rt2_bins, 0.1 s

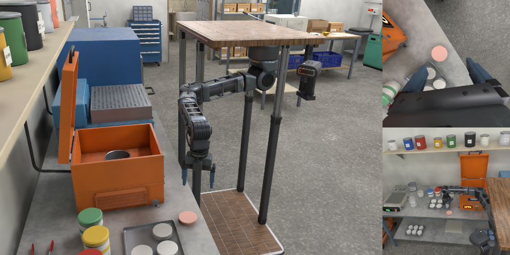R 755 -452 180, -2 0 -100, 41 91 0, 94. Camera 1756 -760 883, -88 24 -41, 26 97 2

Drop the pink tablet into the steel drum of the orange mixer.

0 128 120 110 128 127 126 0
